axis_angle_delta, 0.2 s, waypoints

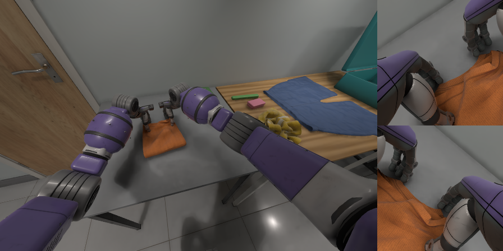R 676 -10 801, -15 6 -99, 95 30 -12, 61, tips 15 10 125, 21 85 125, 4 87 125, -13 84 122. L 658 101 800, -12 -10 -99, -99 -3 12, 57, tips 15 -13 125, 21 -84 126, 4 -86 125, -13 -83 122. Base. Head -11 47. Camera 173 -16 1284, 67 -14 -73, -20 -98 0

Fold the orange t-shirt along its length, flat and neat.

right position: -0.2 0.0 -0.1; rotation: -0.18 -0.98 0.00 0.4; gripper: 5.0; thumb: 0.0 0.8 0.0; index: 0.0 -0.6 -0.1; middle: 0.0 -0.4 0.0; ring: 0.0 -0.4 0.0
left position: -0.2 0.0 0.0; rotation: 0.16 0.98 0.07 0.3; gripper: 5.8; thumb: -0.1 0.3 0.0; index: 0.0 0.0 -0.1; middle: 0.0 0.3 0.0; ring: 0.0 -0.1 0.0
base: 0.0 0.0 0.0
head: 0.1 0.0
